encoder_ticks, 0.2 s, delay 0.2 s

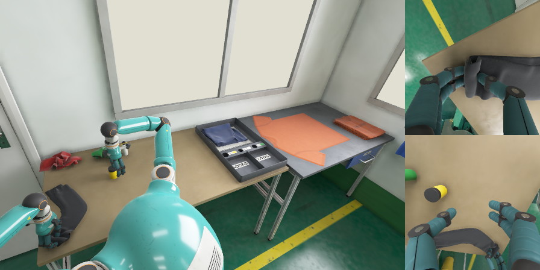R joints 127 93 -58 128 122 -104 -81, 370 -241 952, -1 0 -100, -89 46 1, 59, tips 0 -39 145, 12 37 147, -12 38 147. L joints 123 62 -76 119 -81 87 14, 440 95 816, 0 -1 -100, 34 -94 1, 19, tips 0 17 143, 12 -20 146, -12 -20 146. Torso joints 300. Base. Camera -244 396 1727, 23 -80 -55, -94 -33 8
3497,3103,1385,3508,3437,869,1121,59,0,-39,145,12,37,147,-12,38,147,3449,2758,1178,3404,1131,3037,2208,19,0,17,143,12,-20,146,-12,-20,146,300,0,0,2048

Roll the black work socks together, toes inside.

3497,3103,1385,3507,3438,869,1121,60,0,-39,145,12,38,147,-12,38,147,3448,2748,1176,3395,1130,3038,2209,2,0,4,139,12,-8,143,-12,-8,142,300,0,0,2048
